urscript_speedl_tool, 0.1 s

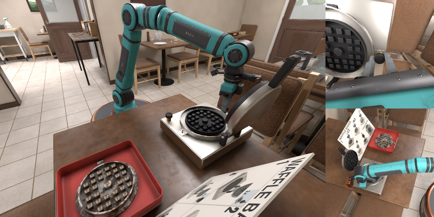R 268 351 553, 0 100 0, 62 0 78, 28. Camera 1200, -1 54 84, 100 2 0

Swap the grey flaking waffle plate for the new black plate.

speedl(in_tool([0.000, 0.000, 0.000, 0.00, 0.00, 0.00]), a=5)
rq_move(155)
